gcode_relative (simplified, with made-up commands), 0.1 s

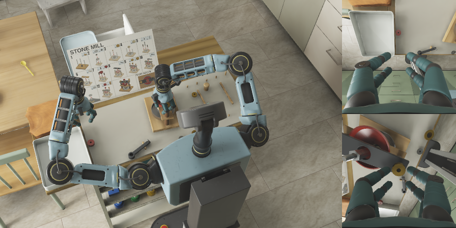R 405 12 195, 0 0 -100, -96 -28 0, 33, tips 18 -25 131, 19 24 131, -19 23 131, -19 -23 131. L 403 360 300, 0 -1 -100, 0 -100 1, 31, tips 19 23 131, 19 -24 131, -19 -24 131, -19 24 131. Base. Camera -532 362 1649, 51 -21 -83, -37 -93 1

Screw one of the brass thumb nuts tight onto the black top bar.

T1 G91 G1 X-2.8 Y-2.8 Z0.5 A0.0 B0.1 C11.8 S32.3
T2 G91 G1 X0.0 Y0.0 Z0.0 A0.0 B0.0 C0.0 S31.5
